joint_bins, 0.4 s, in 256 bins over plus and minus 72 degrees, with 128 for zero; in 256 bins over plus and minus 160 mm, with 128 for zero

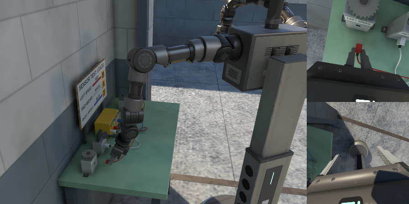R joints 121 11 -110 88 -78 31 164, 548 -110 436, 0 0 -100, 0 -100 0, 110. L joints 24 92 -127 86 26 -15 -30, 65 781 52, 21 37 -91, 87 -49 0, 17. Torso joints 917. Camera -951 980 869, 83 -33 -44, -36 -93 3

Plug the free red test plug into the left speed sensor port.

128 128 128 128 128 128 128 255 125 124 127 120 131 131 133 0 128
